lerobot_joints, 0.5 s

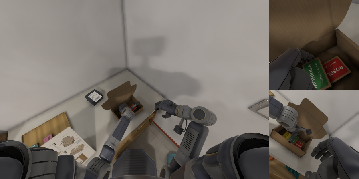R joints 68 -9 -43 133 37 -101 -51, 348 -169 253, 13 11 -99, 75 64 17, 39, tips 15 20 125, 21 73 126, 4 74 126, -13 74 122, -27 76 109. L joints -72 12 47 76 -41 -58 80, 485 49 32, 16 -20 -97, -79 -62 0, 96, tips 16 12 123, 21 -102 125, 4 -106 125, -12 -107 122, -28 -104 102. Torso joints 719. Base. Camera 109 -3 775, 64 -2 -77, -3 -100 0
{"right_j1.pos": 68.1, "right_j2.pos": -9.2, "right_j3.pos": -43.2, "right_j4.pos": 133.0, "right_j5.pos": 36.6, "right_j6.pos": -101.4, "right_j7.pos": -51.1, "right_grip.pos": 40, "right_thumb_x.pos": 14.8, "right_thumb_y.pos": 20.0, "right_thumb_z.pos": 124.6, "right_index_x.pos": 21.0, "right_index_y.pos": 73.4, "right_index_z.pos": 125.7, "right_middle_x.pos": 4.4, "right_middle_y.pos": 73.8, "right_middle_z.pos": 125.7, "right_ring_x.pos": -12.7, "right_ring_y.pos": 73.8, "right_ring_z.pos": 121.6, "right_little_x.pos": -27.5, "right_little_y.pos": 75.8, "right_little_z.pos": 109.2, "left_j1.pos": -71.7, "left_j2.pos": 11.6, "left_j3.pos": 47.3, "left_j4.pos": 75.6, "left_j5.pos": -40.9, "left_j6.pos": -57.6, "left_j7.pos": 80.3, "left_grip.pos": 100, "left_thumb_x.pos": 15.6, "left_thumb_y.pos": 12.2, "left_thumb_z.pos": 123.0, "left_index_x.pos": 20.9, "left_index_y.pos": -101.8, "left_index_z.pos": 125.5, "left_middle_x.pos": 3.7, "left_middle_y.pos": -106.3, "left_middle_z.pos": 125.5, "left_ring_x.pos": -12.4, "left_ring_y.pos": -107.0, "left_ring_z.pos": 121.6, "left_little_x.pos": -27.9, "left_little_y.pos": -104.0, "left_little_z.pos": 102.4, "t1.pos": 718.7, "forward.pos": 0.0, "left.pos": 0.0, "turn_left.pos": 0.0}

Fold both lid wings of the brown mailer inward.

{"right_j1.pos": 68.1, "right_j2.pos": -9.2, "right_j3.pos": -43.2, "right_j4.pos": 133.1, "right_j5.pos": 36.6, "right_j6.pos": -101.4, "right_j7.pos": -51.2, "right_grip.pos": 40, "right_thumb_x.pos": 14.9, "right_thumb_y.pos": 20.1, "right_thumb_z.pos": 124.6, "right_index_x.pos": 20.9, "right_index_y.pos": 73.4, "right_index_z.pos": 125.9, "right_middle_x.pos": 4.4, "right_middle_y.pos": 73.7, "right_middle_z.pos": 125.8, "right_ring_x.pos": -12.6, "right_ring_y.pos": 74.2, "right_ring_z.pos": 121.6, "right_little_x.pos": -27.4, "right_little_y.pos": 75.8, "right_little_z.pos": 109.2, "left_j1.pos": -72.0, "left_j2.pos": 11.3, "left_j3.pos": 45.9, "left_j4.pos": 87.3, "left_j5.pos": -37.1, "left_j6.pos": -67.0, "left_j7.pos": 72.1, "left_grip.pos": 100, "left_thumb_x.pos": 15.5, "left_thumb_y.pos": 12.4, "left_thumb_z.pos": 123.4, "left_index_x.pos": 21.1, "left_index_y.pos": -105.4, "left_index_z.pos": 124.3, "left_middle_x.pos": 3.8, "left_middle_y.pos": -106.5, "left_middle_z.pos": 125.4, "left_ring_x.pos": -12.3, "left_ring_y.pos": -107.2, "left_ring_z.pos": 121.6, "left_little_x.pos": -27.9, "left_little_y.pos": -104.4, "left_little_z.pos": 101.8, "t1.pos": 718.7, "forward.pos": 0.0, "left.pos": 0.0, "turn_left.pos": 0.0}
